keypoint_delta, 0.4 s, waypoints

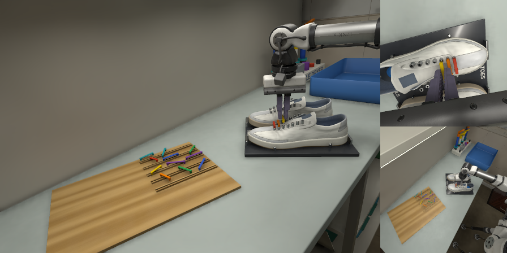R 244 304 686, -1 100 0, -98 -1 22, 5. Base. Camera 1212, -6 40 91, 99 14 0

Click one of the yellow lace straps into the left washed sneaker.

R500509500496500501506500500 B500500500
